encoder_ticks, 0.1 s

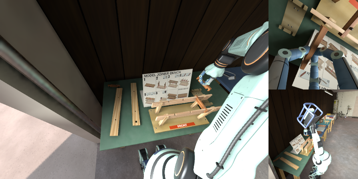R joints 43 22 89 6 61 -136, 383 -355 245, 2 -2 -100, 0 100 -2, 5, tips 0 -16 145, 6 5 143, -4 6 145. Torso joints 267. Base. Head -10 52. Camera 47 197 710, 61 -11 -79, -17 -99 0
2538,2302,3061,2121,2743,505,5,0,-16,145,6,5,143,-4,6,145,267,0,0,2048,1935,2639

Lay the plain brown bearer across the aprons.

2532,2214,3170,2122,2730,519,25,0,10,130,-20,-12,120,24,-15,117,267,0,0,2048,1935,2638
